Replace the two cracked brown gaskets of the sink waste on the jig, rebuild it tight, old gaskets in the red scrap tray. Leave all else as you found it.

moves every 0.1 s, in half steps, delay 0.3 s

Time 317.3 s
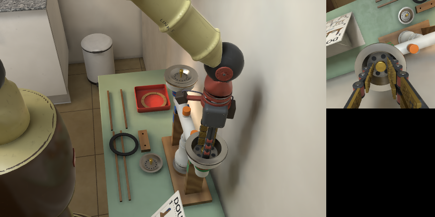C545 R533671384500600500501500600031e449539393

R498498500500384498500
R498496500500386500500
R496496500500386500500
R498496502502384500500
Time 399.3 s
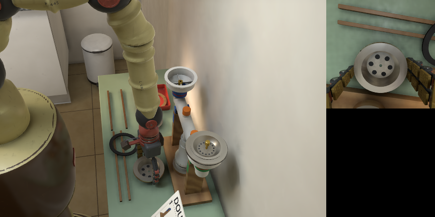C545 R493747417500600499461500592111e470576413

R498496498
hold
hold
hold
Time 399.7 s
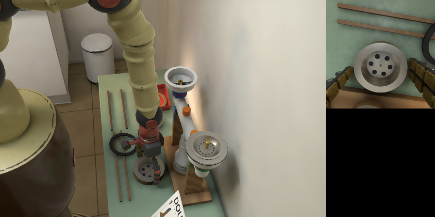C545 R494748417500600500461501592121e470576413

R498486498
R498474500500500500460
R495456507500504500460
R486446518500508500460
R473448543500518500500
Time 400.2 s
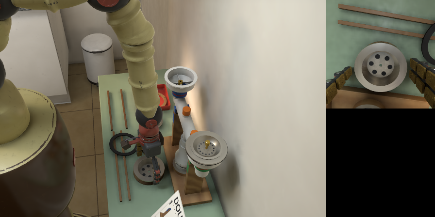C545 R494746417500600500461501592124e470575413

R460460568500528502500
R454470585500536502500
R449476593502538500460
R449478593502540500460
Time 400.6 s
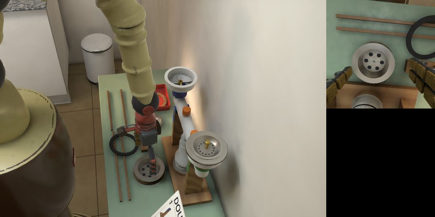C545 R490736424501600499470501595121e464567416

R447482590502540502460
R454484585502538502460
R457492578502532500460
R465510556502524500460
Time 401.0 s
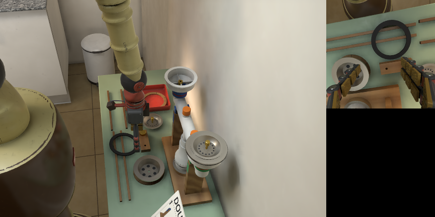C545 R480732443501600499497501600088e455562429

R475528537502516500460
R488534517502508502500
R497526506
R498514498
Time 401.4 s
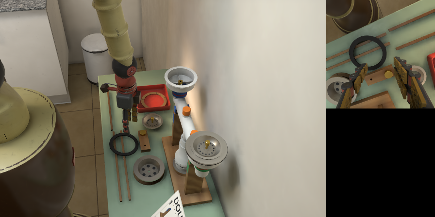C545 R472732457501600499518501598057e448561440

hold
hold
hold
R498504500500500502500
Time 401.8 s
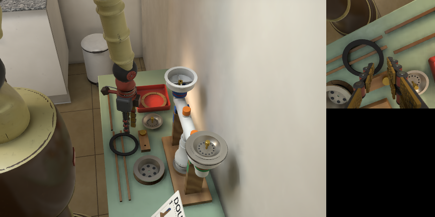C545 R472738459500600499520501598030e450567444

R498510500499500506500
R496516502499500512500
R496518504498500516500
R496526502498500516500
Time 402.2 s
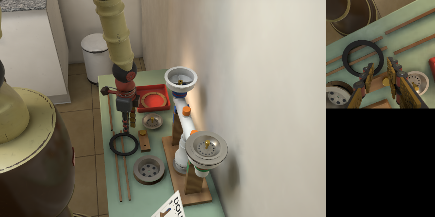C545 R471738459499600499520501598030e451567444

R496532500499500512500
R494530499499500508500
R496520500
R498508498
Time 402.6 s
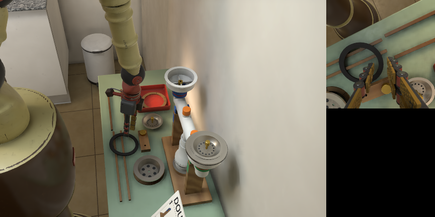C545 R471744460488599498520505598030e455573445

hold
R498500496500500498470
hold
hold
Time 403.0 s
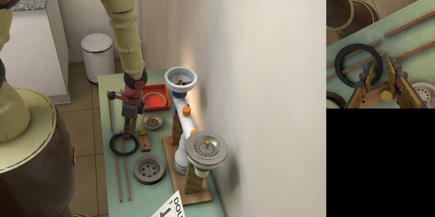C545 R471747460486599497520506598030e458577446

hold
hold
hold
hold
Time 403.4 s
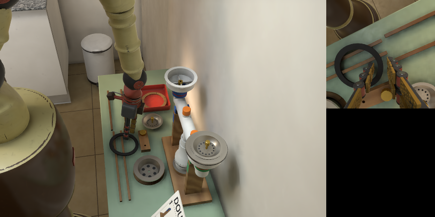C545 R471747460487599498519505598028e458577446

hold
hold
hold
hold
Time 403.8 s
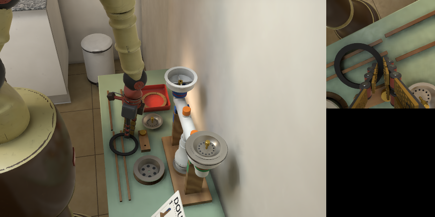C545 R471748460487599497520505598012e458578446

hold
hold
hold
R498486498
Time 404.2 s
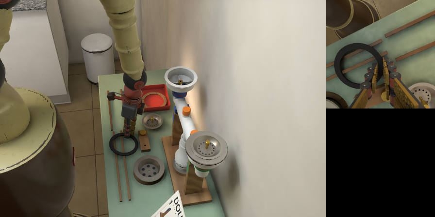C545 R471748460487599497520505598011e458578446

R498472498
R500446498
R500426498
R504402498500498500500
R506392497500496500500
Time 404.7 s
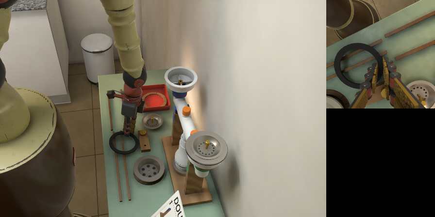C545 R471744460487599497520505598011e457575446

R512384497500494498500
R514386498500492498500
R516384500500490498500
R516384500500490498500
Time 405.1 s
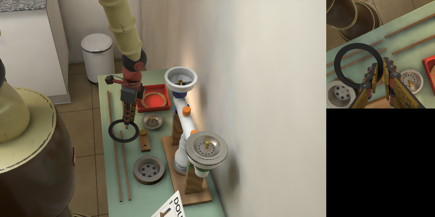C545 R472725460488599498518504598011e449560440

R518384500500492498500
R520386500500492498500
R524386503500490498500
R526386505500490496500
